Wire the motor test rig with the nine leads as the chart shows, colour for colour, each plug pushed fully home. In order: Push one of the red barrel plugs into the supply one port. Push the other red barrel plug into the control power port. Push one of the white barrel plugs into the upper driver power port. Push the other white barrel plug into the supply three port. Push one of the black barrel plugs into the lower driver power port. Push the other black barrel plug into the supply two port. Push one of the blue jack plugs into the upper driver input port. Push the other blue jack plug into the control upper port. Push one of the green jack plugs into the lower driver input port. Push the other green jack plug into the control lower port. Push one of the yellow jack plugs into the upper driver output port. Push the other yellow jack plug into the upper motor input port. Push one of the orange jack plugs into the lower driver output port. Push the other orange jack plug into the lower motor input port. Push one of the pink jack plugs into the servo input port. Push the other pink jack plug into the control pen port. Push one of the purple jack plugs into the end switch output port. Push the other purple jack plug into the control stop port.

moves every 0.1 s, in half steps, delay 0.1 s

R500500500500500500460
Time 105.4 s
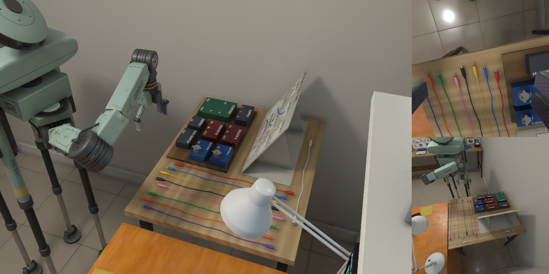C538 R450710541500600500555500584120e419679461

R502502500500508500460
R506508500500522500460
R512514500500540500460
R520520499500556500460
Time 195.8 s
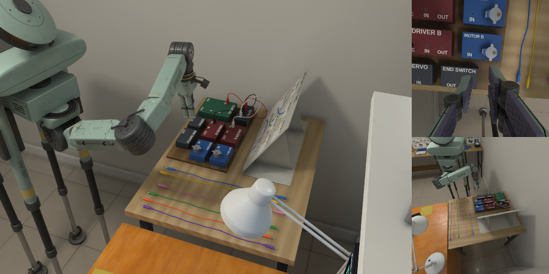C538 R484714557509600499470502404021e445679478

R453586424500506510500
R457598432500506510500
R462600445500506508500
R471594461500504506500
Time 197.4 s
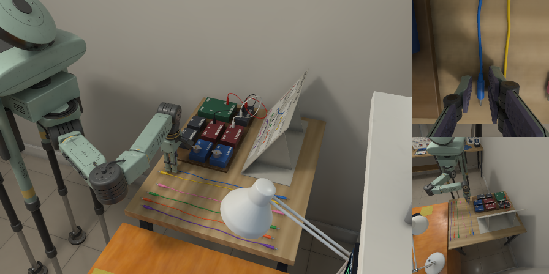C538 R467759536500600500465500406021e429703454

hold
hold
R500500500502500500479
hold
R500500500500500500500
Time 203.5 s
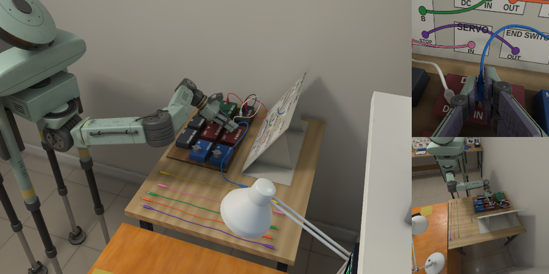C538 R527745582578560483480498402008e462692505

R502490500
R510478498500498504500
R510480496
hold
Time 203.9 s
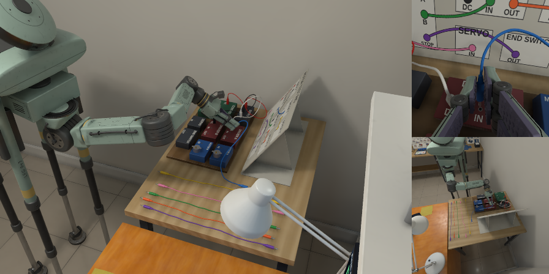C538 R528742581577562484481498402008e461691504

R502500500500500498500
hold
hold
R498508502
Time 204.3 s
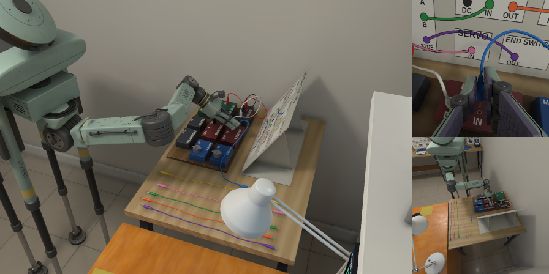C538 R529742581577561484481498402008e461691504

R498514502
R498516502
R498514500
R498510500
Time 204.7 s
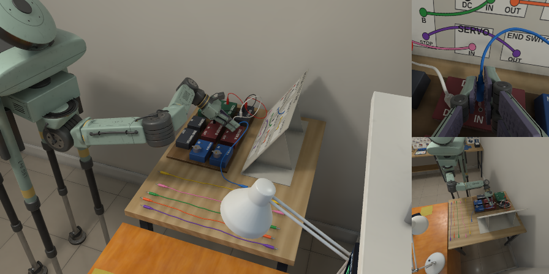C538 R528745582577561484481498402008e462692504

R498508500
R494506502
R490504502
R488502502
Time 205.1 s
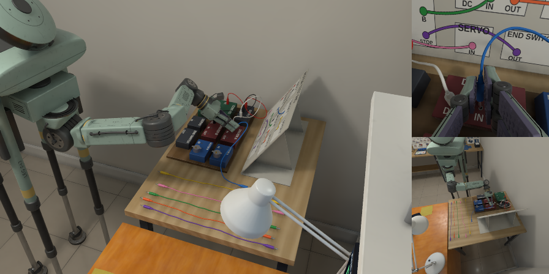C538 R528745582578561484481498402008e462692504

R488500502
hold
hold
hold
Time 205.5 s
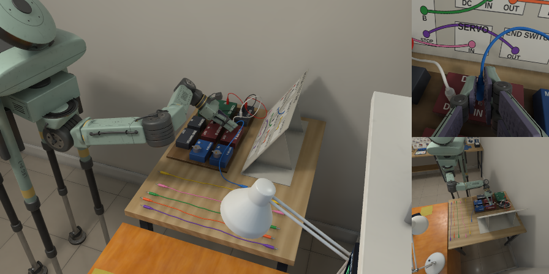C538 R526744582578560484481498402009e462692504

hold
hold
hold
hold
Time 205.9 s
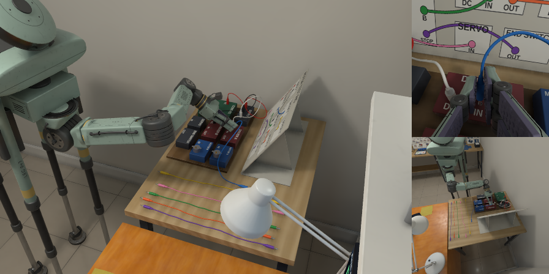C538 R526744582578561484481498402009e462692504

hold
hold
hold
hold
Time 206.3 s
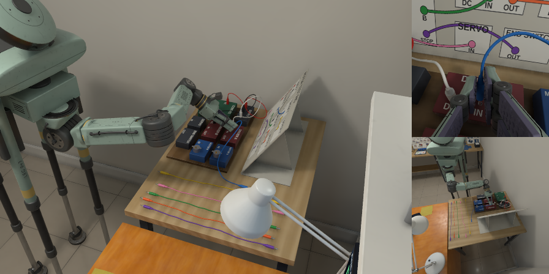C538 R526744582578561484481498402009e462692504

R492504502
R486504503
R482506505
R484510505
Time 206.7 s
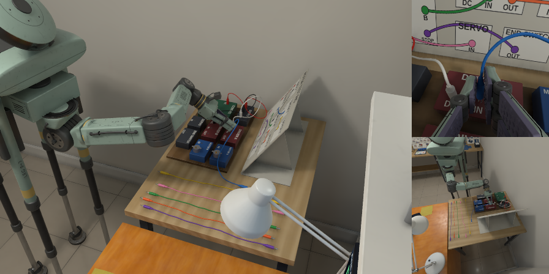C538 R525744582578560484481498402009e462692504

R490514502
R494518502
R498522500
R500520500
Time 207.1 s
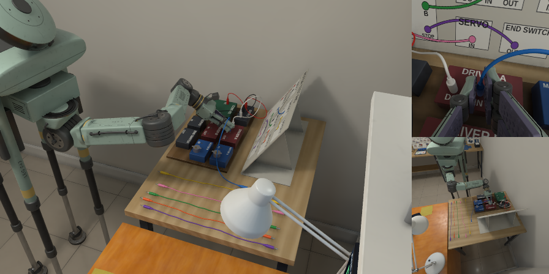C538 R523746582578560484481498402009e462692505

R500520500
R500522500
R500522500
hold
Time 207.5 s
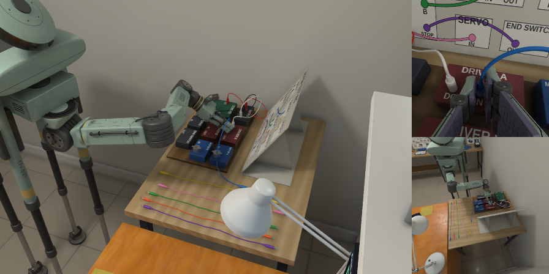C538 R523747582578560484481498402009e462693505

hold
hold
R502510500
R504508498
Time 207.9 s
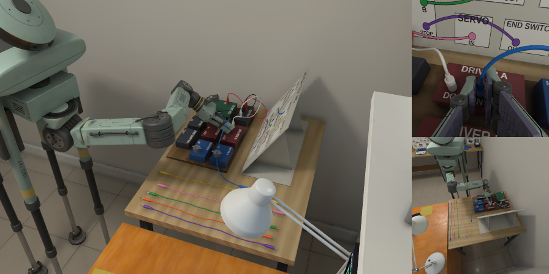C538 R524747582578560484481498402009e462693505

R504510498
R504514498
R502516500
R502518500
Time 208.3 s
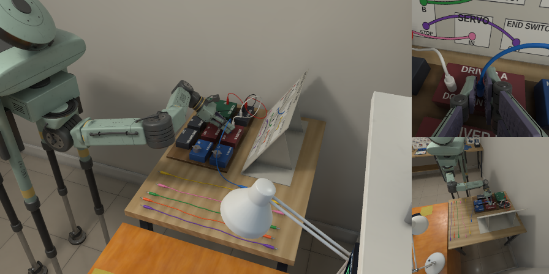C538 R524747582578561484481498402009e462693504

hold
hold
R502512500
R502506500500500504514
R502506498500500504512
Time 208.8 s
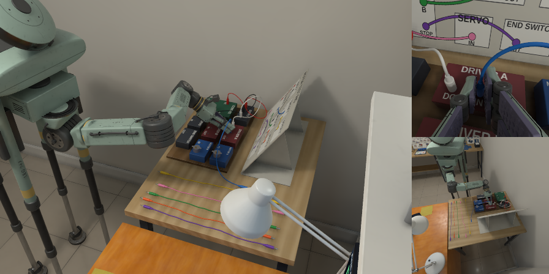C538 R524747582578561484481498402009e462694505

hold
hold
hold
R500504498
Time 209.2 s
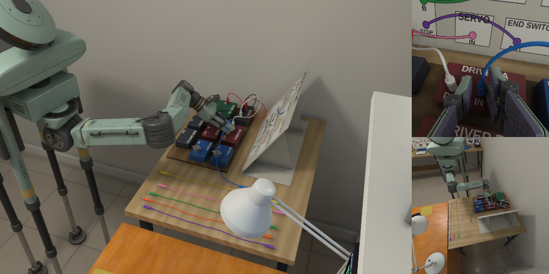C538 R524747582577561484481498402020e462693505

Re498492498
hold
R500504498500500500500
hold
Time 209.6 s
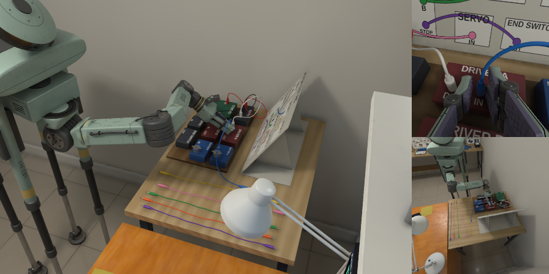C538 R524747582577561484481498402020e462692505

hold
R482492503
R462478507500500504500
R454452512497494514500
R452434512493488526500
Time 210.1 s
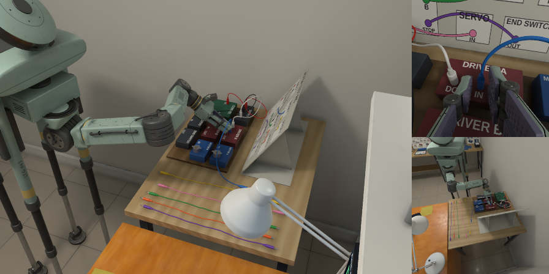C538 R520745583577562484482498402021e461691505

R452420508488480544500
R452414504484470557500
R458414494482456561500
R473424479482448557500
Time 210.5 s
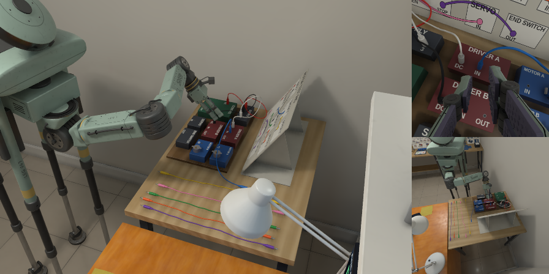C538 R509729585557581489500486401021e458681503

R491436460482438551500e493496484
R506456442483432541500e495508476
R521474421483426531500e493512464
R531488411483424521500e488514456
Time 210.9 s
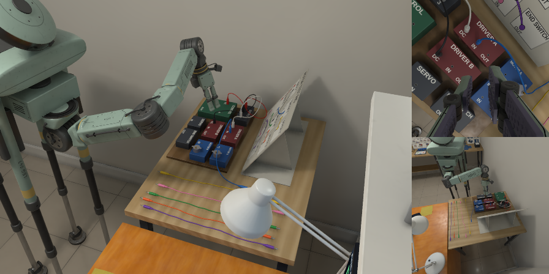C538 R506715577527596495549482415021e456680499

R538498403485422515500e488520452
R544504400486422513500
R544506398488422510500e478498457
R544506396488420510500e477490463
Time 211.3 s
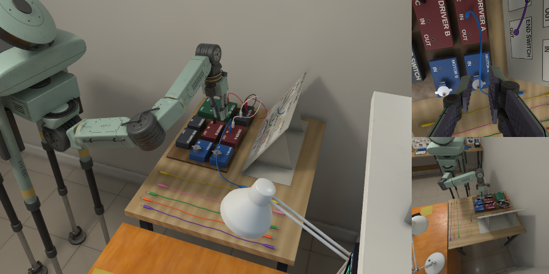C538 R514714556517598497589483458021e454684489

R542512404490420510500
R543524408490420510500
R537538417492420508500
R531548421494418508500e491514478
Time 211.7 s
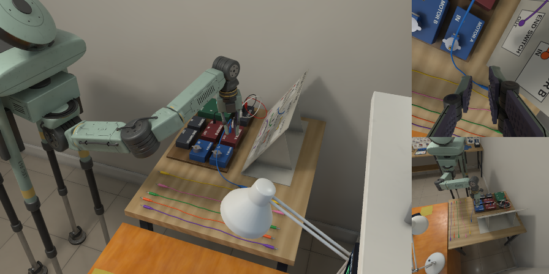C538 R524717535510599498598490518021e450685482

R525564429494418508500e493516480
R520572439496422508500
R514578449498428508500
R510578458498436506500
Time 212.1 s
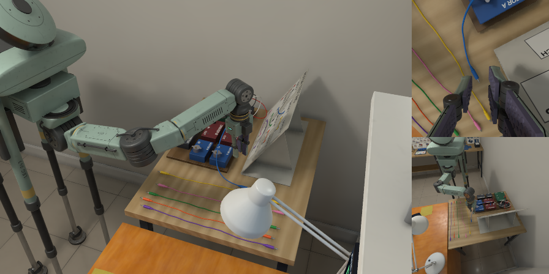C538 R530730519504600499570498571021e450690478

R507574470498454504500
R505570482500474502500
R504564492500486500500
R502552500
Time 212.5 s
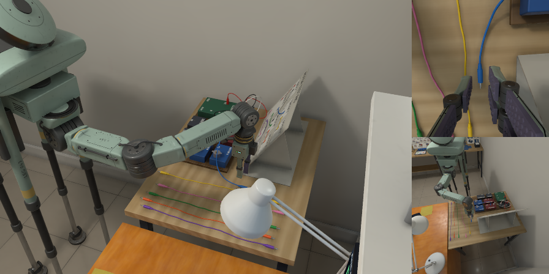C538 R531747512500600500541500591021e450699476

R500530504
hold
hold
hold
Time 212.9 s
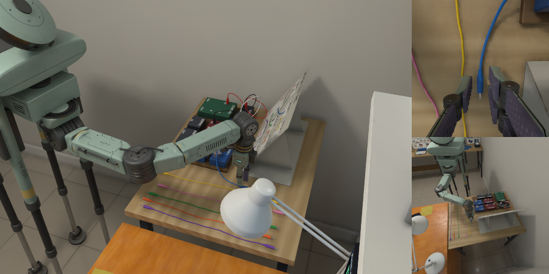C538 R532754512500600500539500592021e450703475

R500516500
R500534500
R500538500
R500530500
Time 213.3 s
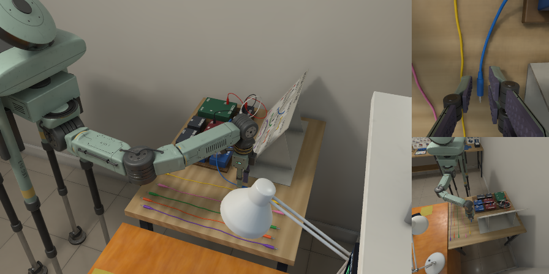C538 R532758512500600500539500592021e450704474

R500516500
R500508500
R500508500500500500490
R500508500500500500490
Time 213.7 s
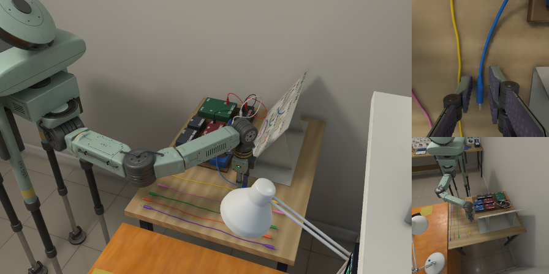C538 R532761512500600500539500592021e450706474

R500508500500500500490
R500508500500500502491
R500508500500500500494
R500506500500500500495
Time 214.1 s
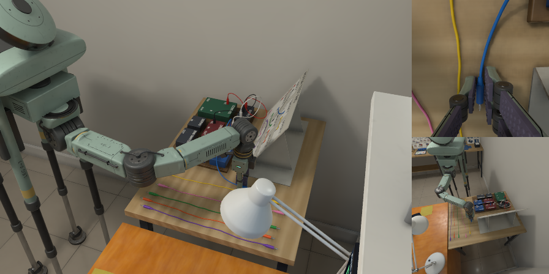C538 R532761512500600500539500592010e450706474

R500506500500500500495
R500506500500500500495
hold
hold
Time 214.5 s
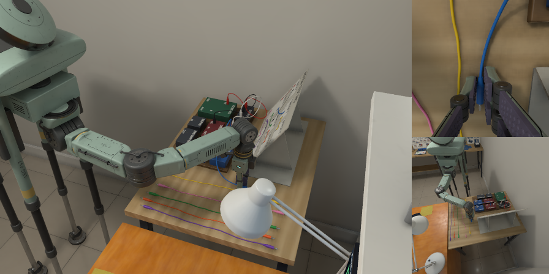C538 R532761512500600500539500592009e449706474

R496480508500502500500
R493454518498506500500
R485428533496522494500
R476420547496540490500
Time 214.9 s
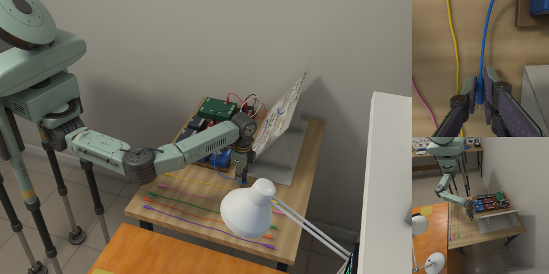C538 R530755515501600499543501590008e450703475

R466416561494554488500
R461416570495562484500
R459414572497566482500
R459412572497568482500e501444526
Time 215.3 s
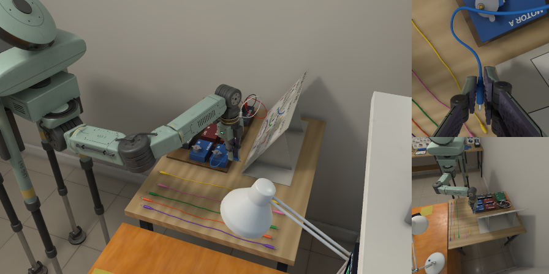C538 R523736528511599492576497565008e448692475

R459414576499568480500
R459420580501568478500
R459426590505570474500
R460434600507570472500
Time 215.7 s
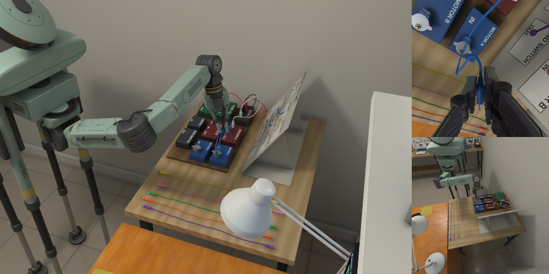C538 R513717546522596483597481518008e448679483

R460448610507570472500
R460462616509568470500
R466478615511566468500
R472488617515564465500
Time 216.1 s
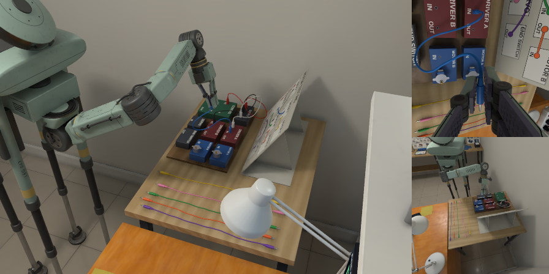C538 R505707570532591475586460468008e451667500

R476494617517560465500
R474498619517560465500
R474498621519560463500e503502626
R475500623521560459500e495512630
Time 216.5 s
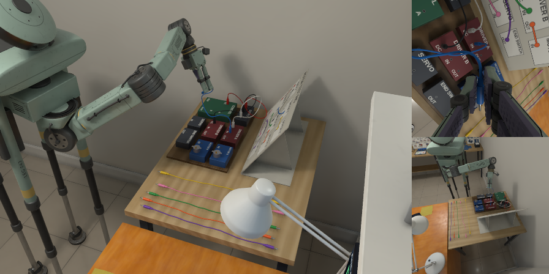C538 R499705596542585467549449430008e452662525

R488514611522560455500
R503526594526560453500
R526542567530558451500
R545554538530556451500
